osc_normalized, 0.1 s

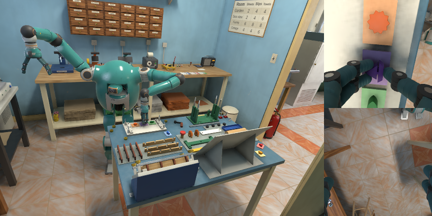R 373 -481 407, 0 0 -100, 0 100 0, 126, tips 0 -75 146, 12 74 147, -12 74 147. L 388 206 41, 4 0 -100, -97 -23 -4, 14, tips 0 16 145, 12 -15 147, -12 -16 146. Base. Camera 1636 63 805, -87 19 -45, 17 98 9

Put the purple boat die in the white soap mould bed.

[0.000, 0.000, 0.000, 0.000, 0.000, 0.000, -1.00, 0.000, 0.000, 0.000, 0.000, 0.000, 0.000, 0.000, 0.000, 0.000, 0.000, 0.000, 0.000, 0.000, 0.000, 0.000, 0.69, 0.000, 0.019, 0.001, 0.000, -0.024, 0.001, 0.000, -0.018, 0.001, 0.000, 0.000, 0.000]
